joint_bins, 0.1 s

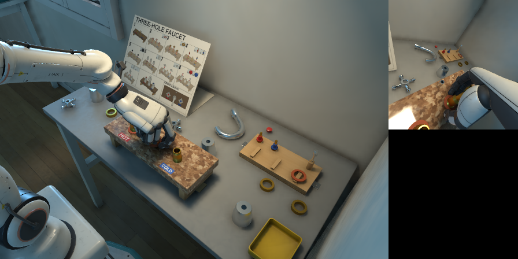R joints -18 -7 130 -63 70 87, 482 2 107, 0 0 -100, 44 -90 0, 40, tips 21 34 176, 34 96 178, 9 95 178, -14 61 80, -31 60 73. Torso joints 392. Base. Camera 86 -519 777, 54 47 -70, 66 -76 -1

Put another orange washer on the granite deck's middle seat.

128 128 128 128 128 128 78 128 128 128 128 128 128 128 128 128 128 128 128 128 128 128 128 128 128 128
